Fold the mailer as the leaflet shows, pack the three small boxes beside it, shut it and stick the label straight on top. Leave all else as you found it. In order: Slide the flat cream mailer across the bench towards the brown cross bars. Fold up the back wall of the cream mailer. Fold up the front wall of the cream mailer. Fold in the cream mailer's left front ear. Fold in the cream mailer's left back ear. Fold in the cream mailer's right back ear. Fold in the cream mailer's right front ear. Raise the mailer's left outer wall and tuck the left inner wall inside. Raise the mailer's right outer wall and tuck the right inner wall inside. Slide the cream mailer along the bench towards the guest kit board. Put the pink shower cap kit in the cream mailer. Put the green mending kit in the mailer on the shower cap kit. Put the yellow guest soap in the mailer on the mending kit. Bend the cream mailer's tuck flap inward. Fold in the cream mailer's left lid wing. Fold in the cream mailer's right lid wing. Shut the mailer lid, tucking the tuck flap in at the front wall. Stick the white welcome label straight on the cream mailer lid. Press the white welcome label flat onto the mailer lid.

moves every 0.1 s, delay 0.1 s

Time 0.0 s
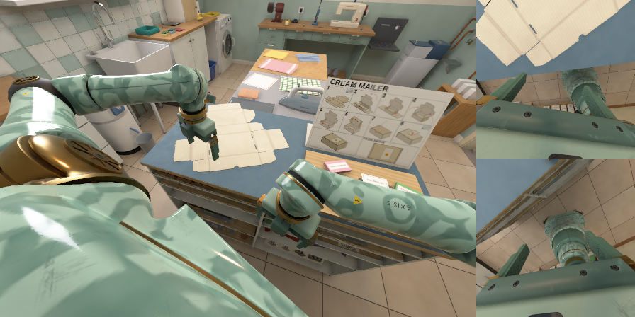C550 R530611281500600500577500437110e597554252 L475599341501600499577499436110e404544325 E540550

hold
B501501503
B502505513
L500500500 B504510526
B505516538
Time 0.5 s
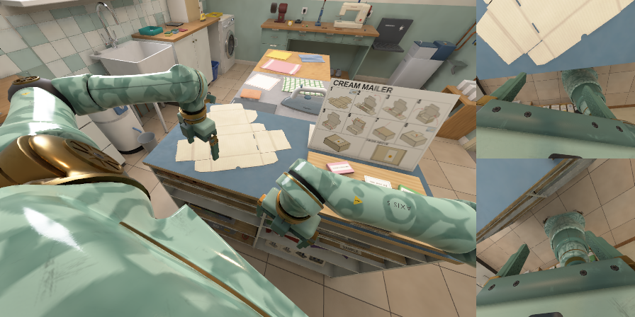C550 R530611282499600500577501437110e597554251 L475598341500600499577499436110e405544326 E540550

B507521550
B508525560
B509528568
B509530574
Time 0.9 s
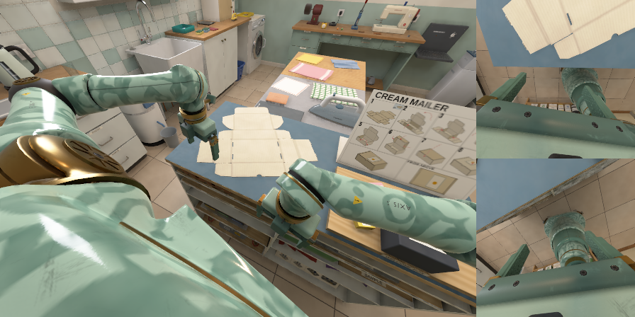C550 R530611281499600500577500437110e598554248 L475599341501600499577499436110e407544326 E540550

R499499499 B510532578
B510533580
B510532579
B509531576
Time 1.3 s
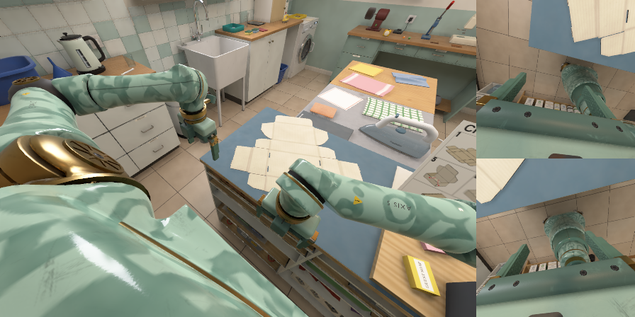C550 R530611281499600500577500437110e599554247 L475599341501600499577499436110e408544326 E540550

B509529570
B508526563
B507522554
B506518544
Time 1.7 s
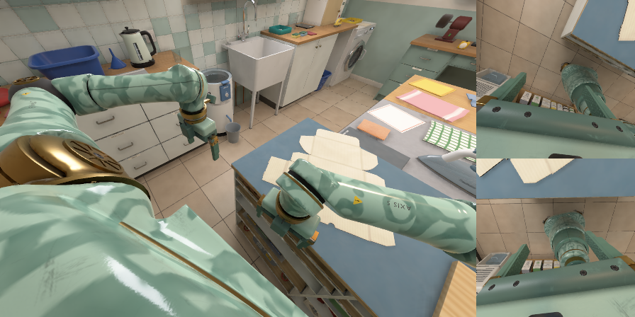C550 R530611281500600500577500437110e599554249 L475599341501600499577499436110e407544325 E540550

B505513532
B503507518
hold
hold
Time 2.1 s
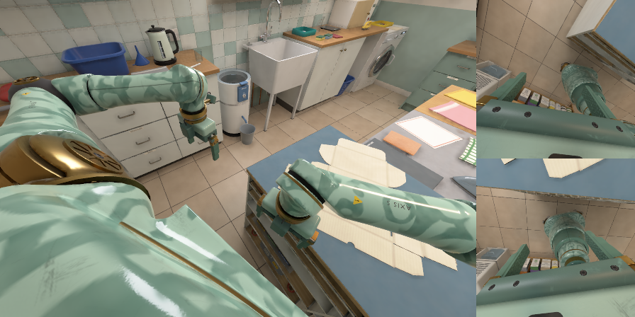C550 R530611281500600500577500437110e598554251 L476599340501600499577499436110e405544325 E540550

hold
hold
hold
E495500
